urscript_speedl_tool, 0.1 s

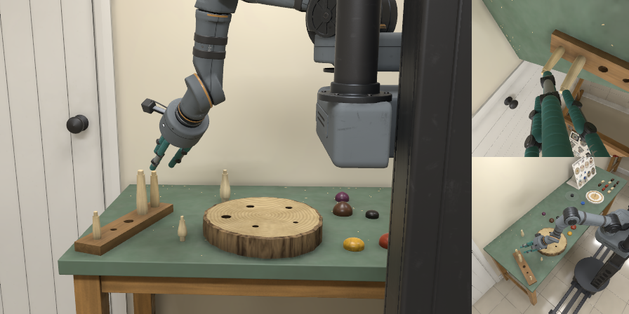R -186 286 1248, -42 64 64, 35 77 -54, 43. Base. Camera 1274, 0 22 98, 100 0 0

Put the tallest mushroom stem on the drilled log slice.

speedl(in_tool([-0.068, -0.005, 0.050, 0.00, 0.00, 0.00]), a=5)
rq_move(170)
set_base([0.000, 0.000, 0.00])
